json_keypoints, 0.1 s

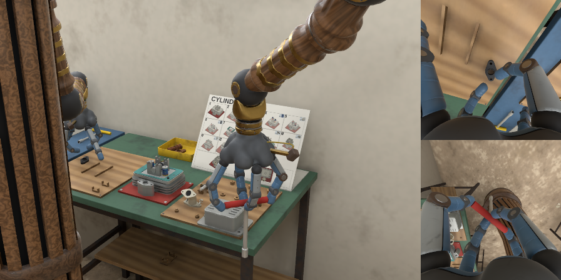R 314 -352 239, 0 0 -100, -91 42 0, 103, tips 0 -61 178, 14 0 178, 0 61 178, -13 0 178. L 377 627 47, -1 0 -100, -100 1 0, 29, tips 0 25 163, 146 0 157, 0 -24 163, -142 0 161. Base. Camera -441 -1088 807, 61 70 -36, 75 -66 0
{"right": {"points": [313.9, -352.1, 358.8, 369.3, -377.9, 238.6, 257.9, -326.1, 238.9], "thumb": [0.0, -61.0, 177.9], "index": [14.3, -0.4, 177.8], "middle": [-0.2, 61.4, 177.8], "ring": [-13.3, -0.2, 178.0]}, "left": {"points": [377.6, 627.5, 167.1, 352.4, 627.3, 47.2, 401.6, 626.7, 47.0], "thumb": [0.0, 24.7, 162.7], "index": [146.3, 0.1, 157.0], "middle": [0.0, -24.1, 162.6], "ring": [-142.4, 0.0, 160.8]}, "base": [0.0, 0.0, 0.000]}

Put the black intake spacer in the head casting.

{"right": {"points": [314.1, -352.5, 359.0, 362.7, -375.1, 238.8, 264.6, -329.5, 239.2], "thumb": [1.0, -31.2, 168.9], "index": [-20.6, -0.5, 150.8], "middle": [1.2, 20.4, 163.9], "ring": [19.6, -0.2, 154.0]}, "left": {"points": [377.9, 627.3, 160.9, 352.7, 627.6, 41.0, 401.8, 627.0, 40.8], "index": [145.7, 0.1, 156.9], "middle": [-0.6, -24.5, 162.9], "ring": [-147.4, 0.0, 156.8]}, "base": [0.2, 0.0, 0.000]}
